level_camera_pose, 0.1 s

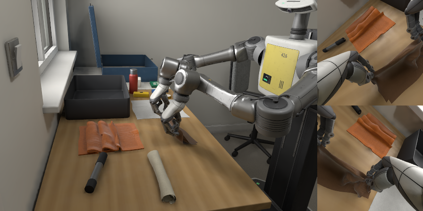R 53 491 1162, 39 91 11, -88 41 -25, 0, tips 19 52 131, 28 63 136, 6 56 134, -11 47 60. L 100 490 970, 40 91 9, 89 -41 19, 0, tips 20 -55 130, 27 -63 136, 5 -53 132, -11 -47 60. Base. Camera 551, 2 36 93, 100 -5 0
R513623541539591511412541475000t500500500i500500500m500500500r500500500 L525623492540591509589459519000t500500500i500500500m500500500r500500500 B500500500

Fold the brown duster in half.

R510624540542590513414544476000t504530482i494475489m498484491 L522625492543590509588456519000t503472481i494524489m501512492
